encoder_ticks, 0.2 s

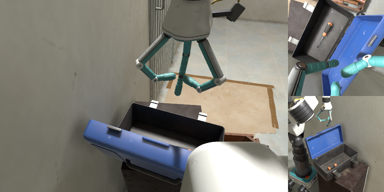R joints 121 16 -76 130 122 -89 -43, 308 79 434, 0 0 -100, -94 34 0, 9, tips 0 0 199, 14 8 145, -14 7 146. Torso joints 286. Camera 10 141 722, 70 4 -71, 2 -100 -3
3421,2227,1185,3533,3436,1030,1564,9,0,0,199,14,8,145,-14,7,146,286

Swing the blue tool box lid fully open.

3421,2226,1185,3532,3436,1030,1564,11,0,-5,201,16,9,151,-15,8,152,286
